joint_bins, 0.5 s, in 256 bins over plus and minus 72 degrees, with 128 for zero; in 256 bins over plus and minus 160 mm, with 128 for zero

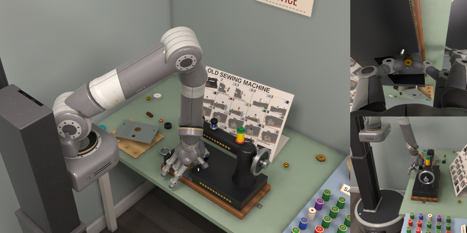R joints 45 53 20 126 -160 2 -37, 467 -119 67, 20 18 -96, -94 30 -14, 15, tips 0 -21 158, 30 106 171, 0 17 160, -30 106 171. Torso joints 862. Base. Camera -494 -939 1321, 57 54 -62, 67 -74 -2

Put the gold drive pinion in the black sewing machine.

126 128 126 125 126 123 128 0 128 128 128 128 128 128 128 128 128 128 128 128 128 128 128 128
